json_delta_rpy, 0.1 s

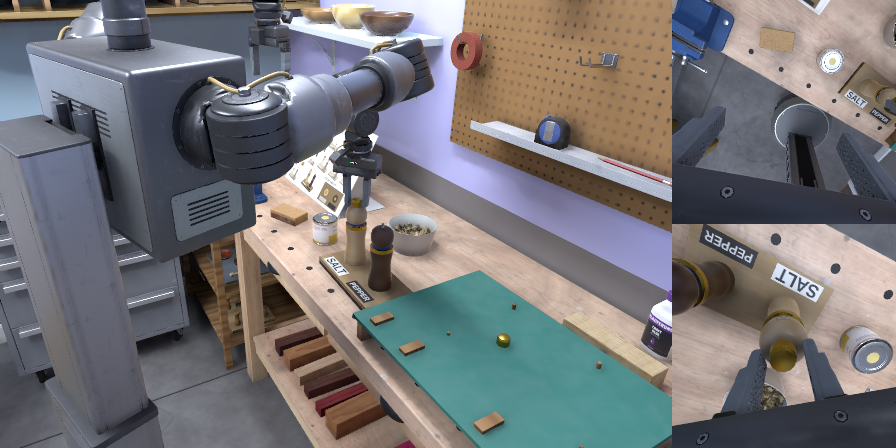R 559 -18 200, 0 0 -100, -33 94 0, 37. L 555 290 468, 0 0 -100, 0 -100 0, 110. Base. Camera -319 -783 725, 65 61 -45, 69 -72 1

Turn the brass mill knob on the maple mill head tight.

{"right": {"position": {"x": -0.3, "y": -0.3, "z": 0.2}, "rotation": {"roll": 0.0, "pitch": 0.0, "yaw": 11.9}}}
